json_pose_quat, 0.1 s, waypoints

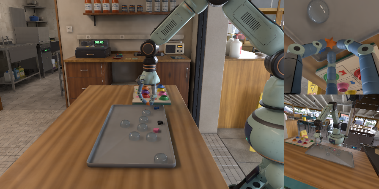R 515 57 49, 1 0 -100, 73 -68 1, 21, tips 0 -20 146, 17 10 146, -14 8 146. Base. Camera 177 991 389, 36 -89 -30, -93 -37 -1
{"arm": {"position": [0.515, 0.057, 0.049], "rotation": [0.002, 0.917, 0.399, 0.004], "gripper": 0.021, "thumb": [0.000, -0.020, 0.146], "index": [0.017, 0.010, 0.146], "middle": [-0.014, 0.008, 0.146]}, "base": [0.000, 0.000, 0.000]}

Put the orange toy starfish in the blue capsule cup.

{"arm": {"position": [0.527, 0.001, 0.084], "rotation": [0.001, 0.917, 0.399, 0.003], "gripper": 0.020, "middle": [-0.015, 0.009, 0.146]}}
